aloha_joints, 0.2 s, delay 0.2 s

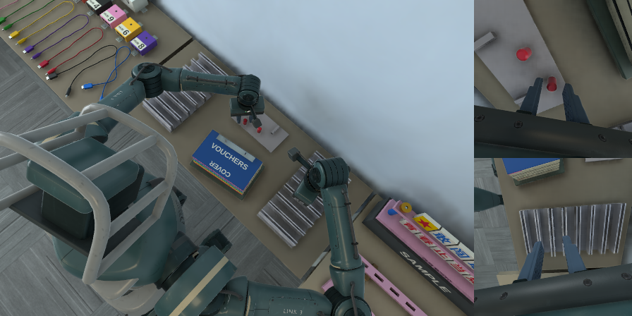R joints 78 56 -63 113 94 -104 137, 413 -235 958, -1 9 -100, 99 16 0, 31. L joints 69 17 -76 74 69 -92 104, 525 72 795, -1 0 -100, -77 64 0, 33. Torso joints 327. Base. Camera 119 -219 1807, 26 20 -95, 69 -72 4
[1.211, 0.305, -1.318, 1.293, 1.212, -1.607, 1.810, 0.30, 1.356, 0.978, -1.095, 1.964, 1.641, -1.820, 2.391, 0.28, 0.327, 0.000, 0.000, 0.000]

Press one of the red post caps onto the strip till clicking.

[1.205, 0.306, -1.321, 1.288, 1.207, -1.598, 1.806, 0.30, 1.354, 0.979, -1.096, 1.965, 1.640, -1.818, 2.391, 0.28, 0.327, 0.000, 0.000, 0.000]
